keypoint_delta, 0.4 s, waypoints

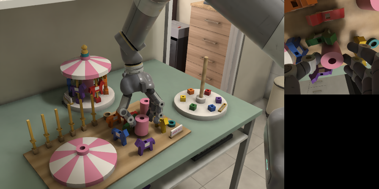R 1 552 789, 13 98 -13, 90 -7 42, 44, tips 0 -34 175, 30 42 178, 0 33 179, -30 42 178. Base. Camera 635, 0 50 87, 100 -1 0

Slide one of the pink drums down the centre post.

R506430505513499507488500493t500504499i500500500m500495499r500500500 B500500500
